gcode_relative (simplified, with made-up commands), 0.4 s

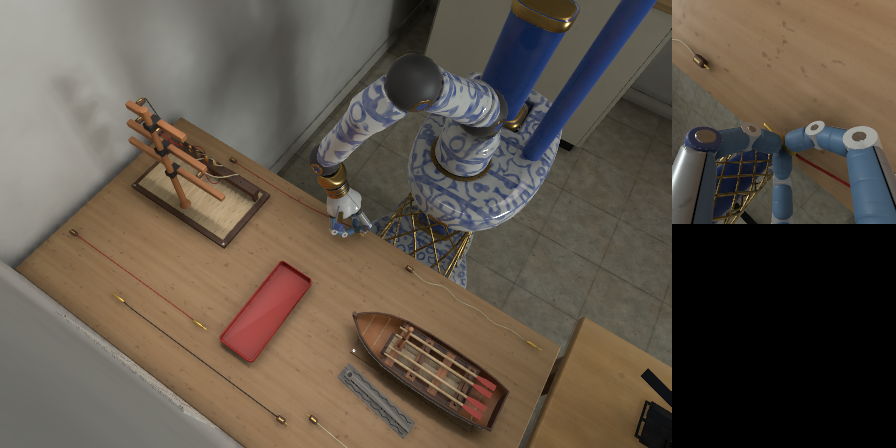R 344 -132 39, 2 45 -89, -1 -89 -45, 6, tips 0 -11 130, 10 4 132, -10 4 131. Base. Camera 883 90 1152, -42 -22 -88, -55 83 6

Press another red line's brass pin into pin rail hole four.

G91 G1 X2.0 Y-13.1 Z3.9 A-1.2 B-3.0 C2.0 S0.0
M100 (middle) 0.2 -0.5 -0.9
